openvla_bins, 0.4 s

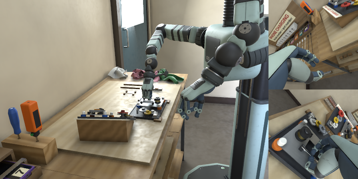R 82 56 1253, 7 94 34, -36 34 -87, 0, tips 14 30 90, 17 45 92, 5 37 55, -8 35 49. L 173 76 705, 7 93 36, 99 -11 9, 20, tips 12 -23 104, 20 -56 106, 5 -55 105, -8 -34 55. Base. Camera 527, -6 -94 -35

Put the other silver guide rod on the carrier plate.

128 128 128 128 128 128 27 128 124 128 126 134 128 128 127 133 128 127 132 128 128 128 128 128 128 64 128 128 128 128 128 128 128 128 128 128 128 128 128 128 128
